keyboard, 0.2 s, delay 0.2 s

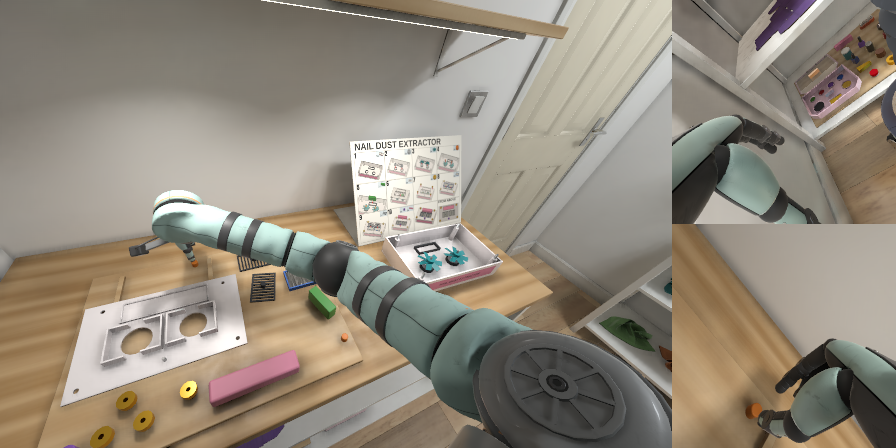R -296 472 420, 0 100 0, -50 0 87, 13, tips 13 22 104, 13 57 106, 5 37 63. L -255 857 -303, 0 100 0, 59 0 -80, 81, tips 13 10 103, 18 -89 104, 3 -89 105. Base. Head -37 31. Camera 1325, 7 63 77, 99 -11 0

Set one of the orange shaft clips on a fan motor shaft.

R> f11
